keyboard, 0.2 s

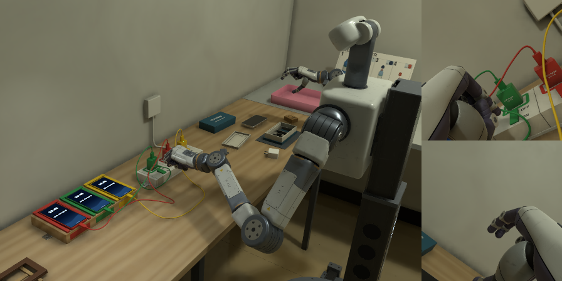R 403 673 2026, -66 70 27, -65 -71 27, 69, tips 15 5 124, 23 88 126, 6 89 125, -10 40 66, -22 40 59. L -113 812 1445, -59 74 33, 65 67 -35, 0, tips 21 -44 81, 18 -48 125, 6 -43 74, -10 -40 66, -22 -39 60. Base. Camera 894, 2 44 90, 100 -5 0

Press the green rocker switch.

R> x1 L> d3 r4 s1
